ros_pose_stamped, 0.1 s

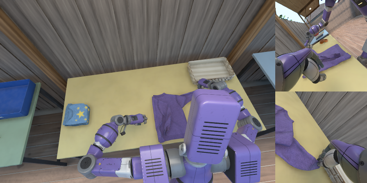R 607 -311 863, 13 -11 -99, 88 47 6, 0, tips 15 43 125, 22 53 126, 3 47 125, -12 47 122. L 356 208 903, 4 -26 -97, -17 95 -26, 21, tips 15 -29 124, 21 -65 125, 4 -65 125, -13 -65 122. Base. Camera 37 216 1943, 49 0 -87, -11 -99 -6
right_pose: {position: {x: 0.6067, y: -0.3108, z: 0.8628}, orientation: {x: 0.513, y: 0.854, z: -0.014, w: 0.084}}
right_gripper: {position: 0.0000}
right_thumb: {thumb_x: 0.0152, thumb_y: 0.0425, thumb_z: 0.1250}
right_index: {index_x: 0.0220, index_y: 0.0529, index_z: 0.1264}
right_middle: {middle_x: 0.0030, middle_y: 0.0469, middle_z: 0.1254}
right_ring: {ring_x: -0.0123, ring_y: 0.0471, ring_z: 0.1217}
left_pose: {position: {x: 0.3564, y: 0.2082, z: 0.9031}, orientation: {x: -0.089, y: 0.987, z: -0.132, w: 0.009}}
left_gripper: {position: 0.0207}
left_thumb: {thumb_x: 0.0150, thumb_y: -0.0291, thumb_z: 0.1241}
left_index: {index_x: 0.0209, index_y: -0.0646, index_z: 0.1253}
left_middle: {middle_x: 0.0041, middle_y: -0.0650, middle_z: 0.1249}
left_ring: {ring_x: -0.0130, ring_y: -0.0653, ring_z: 0.1215}
base: {forward: 0.0000, left: 0.0000, turn_left: 0.000}

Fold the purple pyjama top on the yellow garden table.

right_pose: {position: {x: 0.5907, y: -0.3293, z: 0.8568}, orientation: {x: 0.564, y: 0.824, z: -0.011, w: 0.062}}
right_thumb: {thumb_x: 0.0195, thumb_y: 0.0779, thumb_z: 0.1063}
right_index: {index_x: 0.0188, index_y: 0.0304, index_z: 0.1153}
right_middle: {middle_x: 0.0056, middle_y: 0.0360, middle_z: 0.1187}
right_ring: {ring_x: -0.0123, ring_y: 0.0478, ring_z: 0.1217}
left_pose: {position: {x: 0.3562, y: 0.2081, z: 0.9033}, orientation: {x: -0.089, y: 0.987, z: -0.131, w: 0.010}}
left_thumb: {thumb_x: 0.0151, thumb_y: -0.0284, thumb_z: 0.1237}
left_middle: {middle_x: 0.0041, middle_y: -0.0651, middle_z: 0.1249}
left_ring: {ring_x: -0.0129, ring_y: -0.0654, ring_z: 0.1216}
base: {forward: -0.0002, left: 0.0001, turn_left: 0.000}
